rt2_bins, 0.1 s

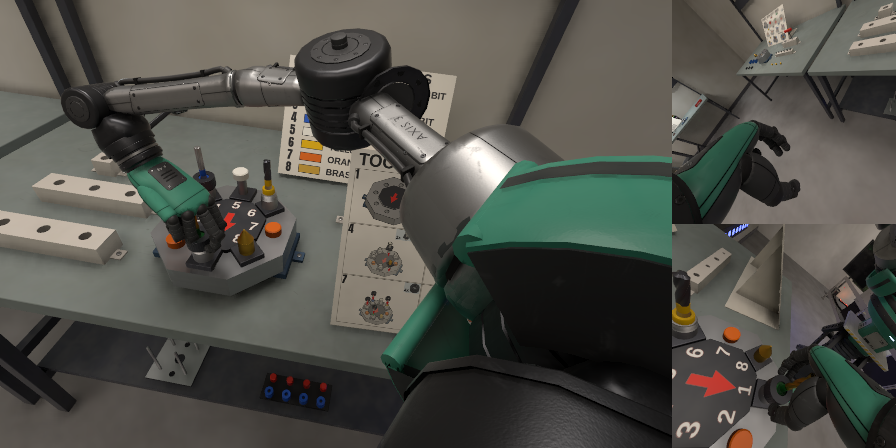R 494 -246 124, 1 1 -100, -98 -22 -2, 43, tips 15 18 124, 24 75 125, 6 76 126, -10 40 66, -22 39 59. L 455 407 291, -1 1 -100, -100 -1 1, 43, tips 15 -17 125, 24 -76 125, 6 -76 125, -10 -41 66, -22 -39 59. Base. Head -51 38. Camera 97 -67 511, 43 -61 -66, -78 -63 8

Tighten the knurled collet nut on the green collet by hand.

0 128 128 128 128 128 128 141 128 128 128 128 128 128 128 128 128 128 128 128 128 128 128 128 128 128 128 128 128 140 128 128 128 128 128 128 128 128 128 128 128 128 128 128 128 128 128 128 128 128
